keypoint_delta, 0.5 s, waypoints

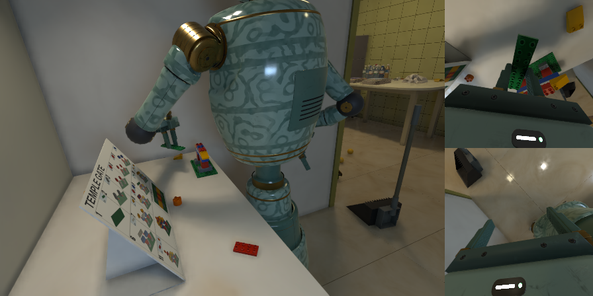R 381 508 1021, 45 89 -5, -18 3 -98, 110. L -258 344 962, 12 99 -9, 55 1 84, 31. Base. Camera 1240, -3 37 93, 100 8 0

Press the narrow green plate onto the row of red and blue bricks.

R500500500 L609465524492501463474501513 B500500500
